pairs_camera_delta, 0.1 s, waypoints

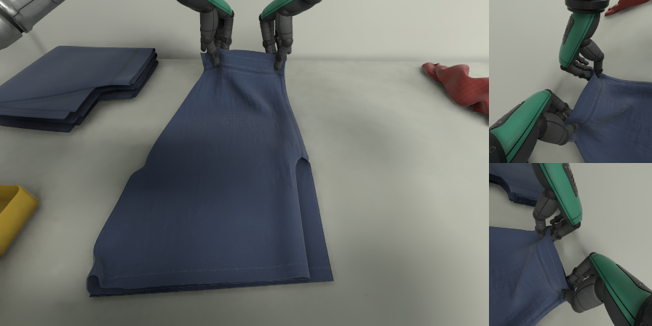R 64 -221 477, 3 69 72, -57 -58 58, 0, tips 17 33 123, 21 48 125, 5 45 125, -13 47 121, -28 49 110. L -56 -221 466, -3 68 73, -58 58 -57, 0, tips 17 -39 123, 23 -55 127, 2 -48 125, -13 -47 122, -27 -49 109. Base. Head 0 26. Camera 1073, 0 -66 -75

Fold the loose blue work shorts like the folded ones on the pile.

R: position x=+6 y=-5 z=-27 rotation rx=-0.1 ry=+0.1 rz=+0.0 thumb thumb_x=+2 thumb_y=+29 thumb_z=-13 index index_x=-3 index_y=-18 index_z=-9 middle middle_x=+0 middle_y=-8 middle_z=-4 ring ring_x=+0 ring_y=+0 ring_z=+0 little little_x=+0 little_y=+1 little_z=+0 | L: position x=-5 y=-5 z=-24 rotation rx=-0.2 ry=-0.3 rz=+0.1 thumb thumb_x=+2 thumb_y=-29 thumb_z=-15 index index_x=-4 index_y=+24 index_z=-11 middle middle_x=+3 middle_y=+9 middle_z=-5 ring ring_x=+0 ring_y=+0 ring_z=+0 little little_x=+0 little_y=+0 little_z=+0 | base forward=+0 left=+0 turn_left=+0.0
